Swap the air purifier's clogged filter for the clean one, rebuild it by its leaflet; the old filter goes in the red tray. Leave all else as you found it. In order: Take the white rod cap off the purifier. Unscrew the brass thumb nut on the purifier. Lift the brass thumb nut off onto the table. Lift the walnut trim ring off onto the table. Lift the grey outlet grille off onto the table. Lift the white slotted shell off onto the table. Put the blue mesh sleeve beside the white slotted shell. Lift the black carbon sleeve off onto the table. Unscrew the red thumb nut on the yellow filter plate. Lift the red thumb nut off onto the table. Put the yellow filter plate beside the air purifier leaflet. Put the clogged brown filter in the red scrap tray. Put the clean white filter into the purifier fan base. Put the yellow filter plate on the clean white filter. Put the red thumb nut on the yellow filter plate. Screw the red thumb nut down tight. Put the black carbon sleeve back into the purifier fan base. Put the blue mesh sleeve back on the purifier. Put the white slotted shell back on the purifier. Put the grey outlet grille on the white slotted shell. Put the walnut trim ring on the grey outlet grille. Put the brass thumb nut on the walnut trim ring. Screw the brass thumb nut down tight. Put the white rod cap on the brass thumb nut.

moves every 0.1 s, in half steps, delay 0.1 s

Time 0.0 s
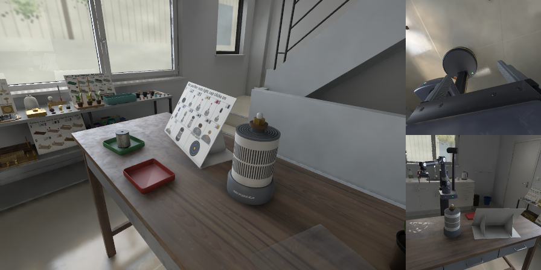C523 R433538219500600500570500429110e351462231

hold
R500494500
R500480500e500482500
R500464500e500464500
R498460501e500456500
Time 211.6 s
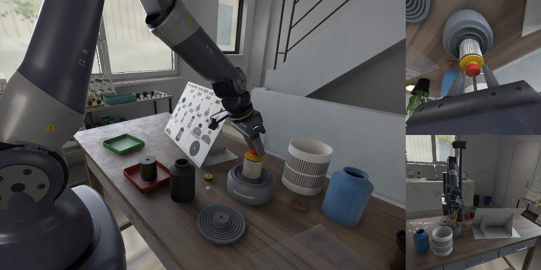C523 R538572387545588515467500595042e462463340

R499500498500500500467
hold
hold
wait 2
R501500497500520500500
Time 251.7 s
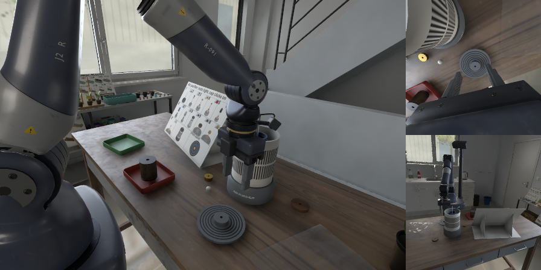C523 R516580353500600500556500417057e462460329

R473564482
R486542490
R494520496
hold
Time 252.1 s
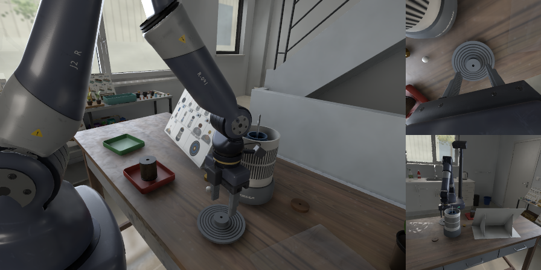C523 R510594350500600500555500417057e469463332

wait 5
R500500500
hold
hold
hold
R500516500
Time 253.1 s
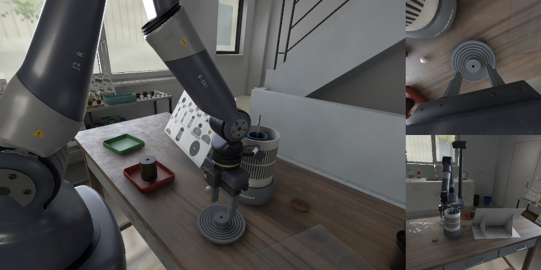C523 R510595350500600500555500417057e469464332

R500534500
R500540500
R500536500
R500528500
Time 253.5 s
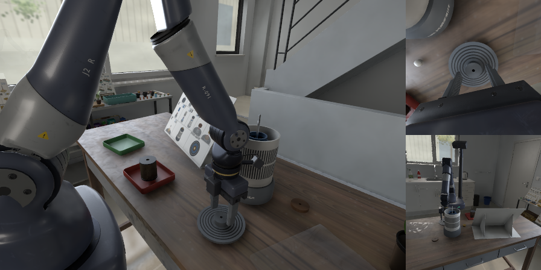C523 R510602350500600500555500417057e474467334

R500518500
hold
hold
R499498498500500500460
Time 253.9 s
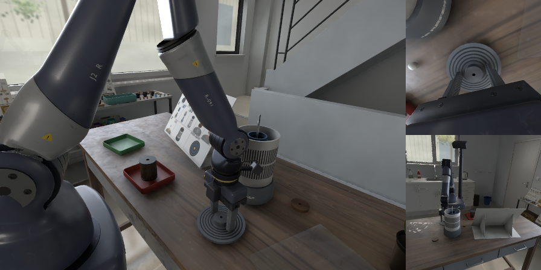C523 R510605350500600500555500417057e477470336

R499500498500500500460
R499500498500500500460
R497500499500500500460
R498498501500500500461
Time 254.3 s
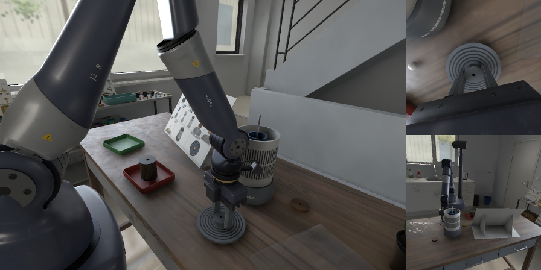C523 R510605350500600500555500417039e477470336

hold
hold
R499500498
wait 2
R499476498
R499448498
